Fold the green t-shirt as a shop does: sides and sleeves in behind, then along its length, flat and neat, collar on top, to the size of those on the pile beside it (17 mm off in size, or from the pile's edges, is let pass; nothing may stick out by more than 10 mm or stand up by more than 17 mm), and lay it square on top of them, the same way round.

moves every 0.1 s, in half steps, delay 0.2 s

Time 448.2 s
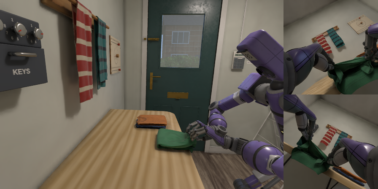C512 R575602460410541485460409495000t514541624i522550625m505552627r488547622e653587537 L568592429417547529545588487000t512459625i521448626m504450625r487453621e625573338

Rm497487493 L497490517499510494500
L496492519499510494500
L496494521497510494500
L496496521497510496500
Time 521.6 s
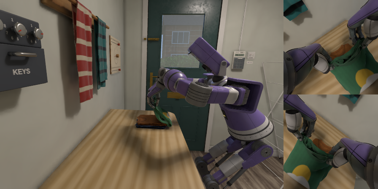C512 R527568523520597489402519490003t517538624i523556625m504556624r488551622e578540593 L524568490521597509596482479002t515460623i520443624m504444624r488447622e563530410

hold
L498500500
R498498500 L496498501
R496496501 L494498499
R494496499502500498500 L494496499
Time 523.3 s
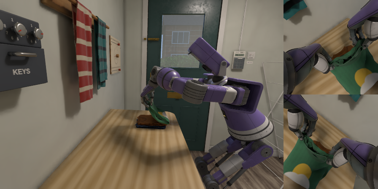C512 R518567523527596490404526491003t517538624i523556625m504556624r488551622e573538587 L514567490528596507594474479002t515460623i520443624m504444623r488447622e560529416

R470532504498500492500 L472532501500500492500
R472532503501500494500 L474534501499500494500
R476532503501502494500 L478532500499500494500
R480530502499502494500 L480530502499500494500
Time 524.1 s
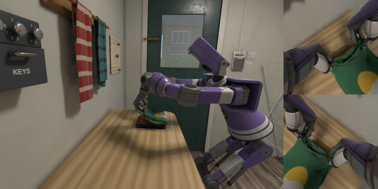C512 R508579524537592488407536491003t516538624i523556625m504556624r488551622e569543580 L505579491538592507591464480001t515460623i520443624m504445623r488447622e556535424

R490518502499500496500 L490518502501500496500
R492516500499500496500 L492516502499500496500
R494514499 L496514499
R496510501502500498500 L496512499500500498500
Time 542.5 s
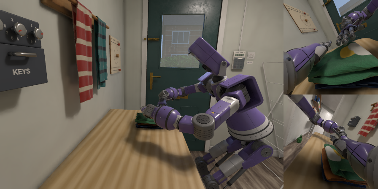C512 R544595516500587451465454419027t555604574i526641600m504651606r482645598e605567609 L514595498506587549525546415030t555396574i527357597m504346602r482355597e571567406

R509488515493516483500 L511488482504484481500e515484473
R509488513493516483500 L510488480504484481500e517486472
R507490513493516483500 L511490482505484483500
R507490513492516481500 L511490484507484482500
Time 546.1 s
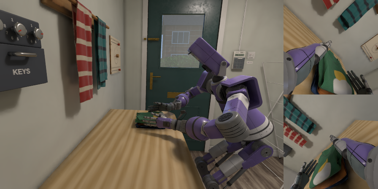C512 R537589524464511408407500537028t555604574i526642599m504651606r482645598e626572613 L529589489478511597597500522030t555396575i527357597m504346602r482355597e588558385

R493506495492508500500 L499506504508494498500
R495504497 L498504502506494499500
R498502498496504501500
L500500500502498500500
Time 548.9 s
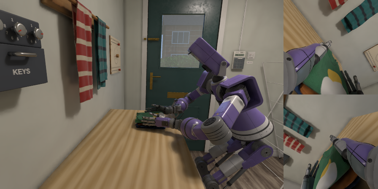C512 R531590517455502411411504545028t555604574i526642599m504651605r483646596e620583606 L525590499466502594594496534030t555396575i527357597m504346602r482354597e579566395

R501500496r500498503 L501500506r500502502
R499500496r500497504 L501500506r500503503
R499500496 L501500506
R499500496r500496505 Lr500504505
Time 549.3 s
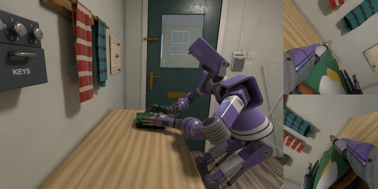C512 R531590517455503411411504545028t555604574i526642599m504651605r483647595e620583606 L526590500466502594594496534030t555396575i527357597m504346602r482352594e579567396

Lr500504504
Rr499495505 L503500504r500504505
Lr500504505
Rr499495505
Ri501501498r499495506 Lr500505506
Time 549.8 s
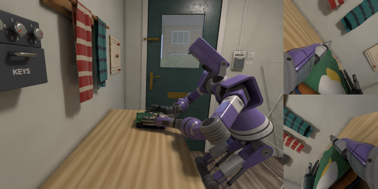C512 R531590516455503411411504546028t555604574i526642599m504651605r483647595e620583605 L526590501466503594594496534030t555396575i527357597m504346602r483353594e578567397

L500500502r500506507
R500500500i500502497 L499500496r500507508
R499498506498498498500i500503497r500494506 L500498490502502500500
R500498510496498499500 L501498485506502497500r500506507
R500496512492500500500i500503497 L500496482507500497500r500505505
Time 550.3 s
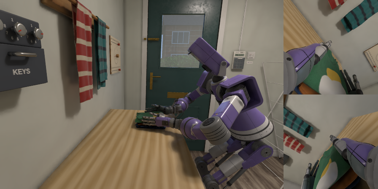C512 R531590517455503411411504546027t555604574i526641600m504651605r482645597e620583605 L526590500466503594594496534030t555396575i527357597m504346602r482355597e578567396

R499494515489500498500i500502497r500497503 L498496480510498498500
R498494513489500498500r500500501 L498494480510498498500r499500500
R498494513489502498500r500503497 L497494482509498496500r500496496
R498494511487504498500i500501498r500504496 L497492486511498496500r500495495
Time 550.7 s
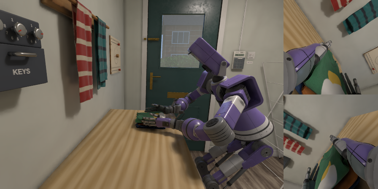C512 R531589519455498411411508545029t555604574i526643597m504651605r482640602e622583606 L526589496465498594593492535030t555396575i527357597m504346602r482361603e581567394

R498490509485504499500 L498492490516498497500
R497488507483504497500i500501498 L498490490518496497500
R497482507477504496500 L498484488521494494500
R498480509473506495500 L497480486527494493500e504502499
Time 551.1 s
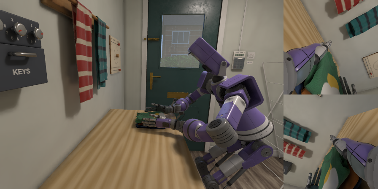C512 R531587522453490412412513546028t555604574i526642599m504651605r482645598e624584606 L525587493464490593593486535030t555396575i527357597m504346602r482355598e583567392

R498480511471506496500 L498478488529494492500
R498480511471506496500 L500480488529494492500
R498486509477504496500 L500486490523496493500
R499490506484504499500 L500490492516498497500
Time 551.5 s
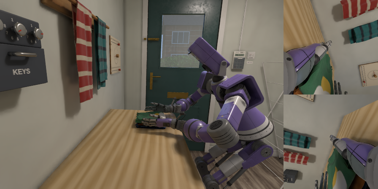C512 R530582524449475418415525545027t555604574i526641600m504651605r482645598e626587604 L524582491459475588590475535030t555396575i527357597m504346602r482355598e584568392

R499494504490502500500 L502492498510498498500
R500496500494502499500
L502500502502500500500
R499500496498500500500 L501500504502500500500
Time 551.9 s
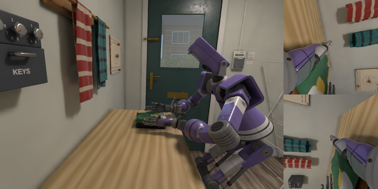C512 R530580525447467422416531544027t555604574i526641600m504651605r482645598e628590602 L525580489456467584589469534030t555396575i527357597m504346602r482355598e585569391

R499500496 L501500506
R501500496498500500500 L502500508502500500500
R501498494 L502500508
R500500492 L502498508502500500500
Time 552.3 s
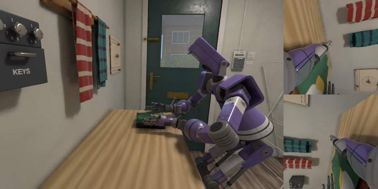C512 R529580524447466423416532544027t555604574i526641600m504651605r482645598e628591601 L525580490456466583589468534030t555396575i527357597m504346602r482355598e585570392

R500500492 L502498510
R500500492498500500500 L502500512
R500500492 L501500514
R500500490 L500500512502498500500
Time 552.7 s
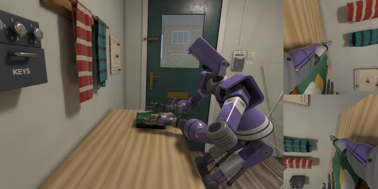C512 R530580523447465423416532544027t555604574i526641600m504651605r482645598e627591600 L525580492456465583588467533030t555396575i527357597m504346602r482355598e584571393

R498500490 L500500512
R498500492 L500500512
R500500492 L500500512
R500500492 L500500512
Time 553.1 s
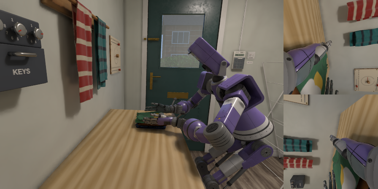C512 R530580521447465423416532544027t555604574i526641600m504651605r482645598e626593599 L525580495455465582588467534030t555396575i527357597m504346602r482355598e583573396

R501500494 L502500510
R499500496 L502500508
R501500496 L501500506
L499500504
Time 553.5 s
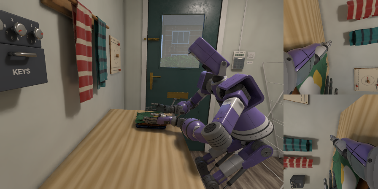C512 R530580519447465423416532544027t555604574i526641600m504651605r482645598e626594598 L526580497455465582588467534030t555396575i527357597m504346602r483355598e582574398

hold
Lr499500500
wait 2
Lr499501500
hold
R500500502 L502500498
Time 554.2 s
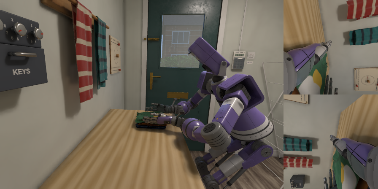C512 R530580519447465423416532544027t555604574i526641600m504651605r482645598e626594598 L526580497455465582588467534030t555396575i527357597m504346602r483355597e581574398

R501500504 L501500494
R502500508 L500502492
R502500510 L502500489r500499499
R504500511 L502500487r500499500e502490489
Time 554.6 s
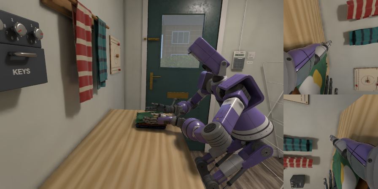C512 R530580520447465423416532544028t555604574i526641600m504651605r482645598e626594598 L526579497455465582588467534030t555396575i527357597m504346602r482356598e582574398

R504498511 L501500485
R503498514 L501498485
R503498514 L503498483
R505500513 L503500483
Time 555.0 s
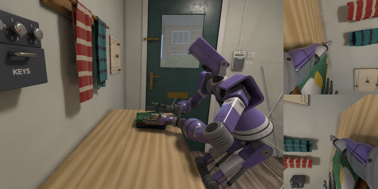C512 R531579522447465423416532544028t555604574i526641600m504651605r482645598e627592600 L526580494455465582588467534030t555396575i527357597m504346602r482355597e582573396

R505500515 L503500483
R505500515 L503498483
R503500514 L501498485
R502500512 L501500485
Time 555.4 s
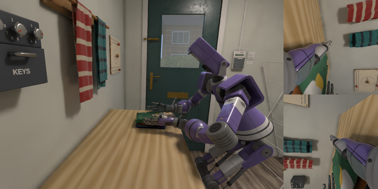C512 R531579525447465423416532544028t555604574i526641600m504651605r482645598e629591601 L527579491455465582588467534030t555396575i527357597m504346602r482355597e585571393

R502500512 L502500487
R503498507 L502500491
R501498506 L501500494
hold
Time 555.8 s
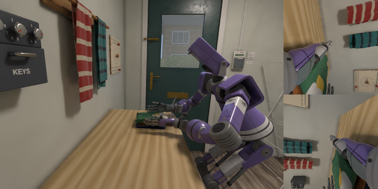C512 R532579528447465423416532544028t555604574i526641600m504651605r482645598e631589603 L527579488455465582588467534030t555396575i527357597m504346602r482355597e587570391

hold
R500502500
hold
hold
R504500499 L506500501
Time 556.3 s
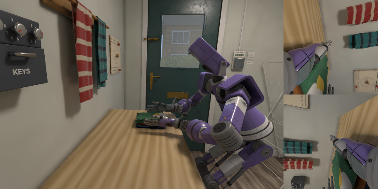C512 R532579528447465423416532544028t555604574i526641600m504652605r482645598e632589603 L527579487455465582588467534030t555396575i527357597m504346602r482355597e587570390

R510500500500498500500 L512500500500502500500
R516500501500496500500 L522500500
R520500500500494500500 L529502501500504500500
R524502499500492500500m500503497 L531502500
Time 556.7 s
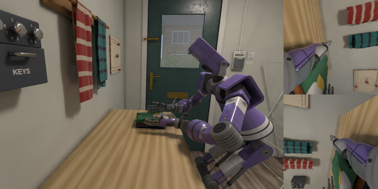C512 R533579528447465423416532543028t555604574i526641600m504652605r482645598e632589604 L528579487456465582588467533030t555396575i527357597m504346602r482355597e588570390

R524502499500492500500 L533500500500504502500
R522502500500494500500m500502497 L533502500e507496493
R520500498500494500500 L531502502500504500500
R520500498m500499500 L527500503
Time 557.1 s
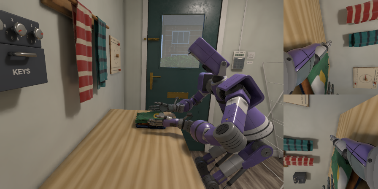C512 R538580528451465420414532539029t555604574i526641600m504654602r482645598e636587605 L535579487458465583589467531030t555396575i527357597m504346602r482355597e590570388

R518502497500496500500 L523500502
R513500495500496500500 L518500500500502500500
R509500494 L516500501
R507500493 L513500504
